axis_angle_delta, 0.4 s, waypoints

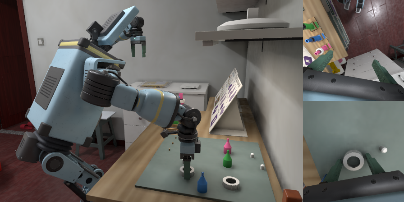R 167 -643 24, 0 0 -100, 72 69 0, 66. L 484 120 403, 0 0 -100, 0 100 0, 110. Base. Camera -384 -1179 476, 58 78 -24, 80 -60 -3

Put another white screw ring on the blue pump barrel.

right position: -0.1 0.0 0.1; gripper: 4.1
left position: 0.1 0.0 0.0
base: 0.0 0.0 0.0
